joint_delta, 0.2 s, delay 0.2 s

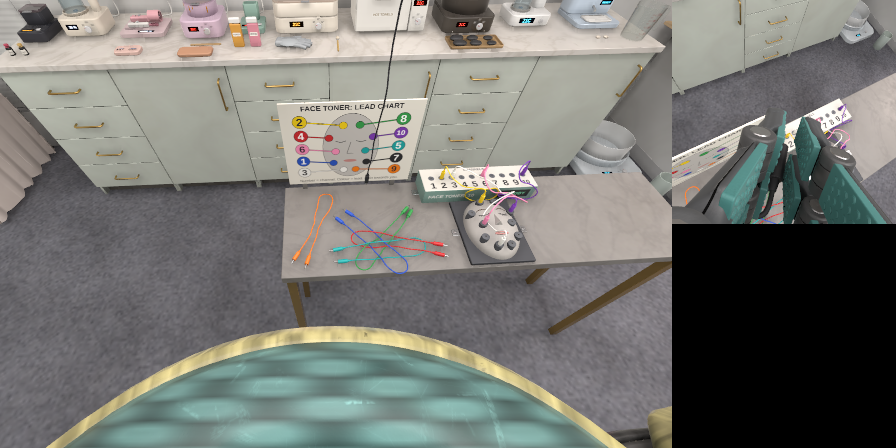R joints 161 11 30 102 116 63 93, 763 -152 667, 49 -41 -77, -63 -77 0, 11. Torso joints 788. Base. Camera 124 -1 808, 60 0 -80, 0 -100 0

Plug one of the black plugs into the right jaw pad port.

R500500500500500500500495 B500500500
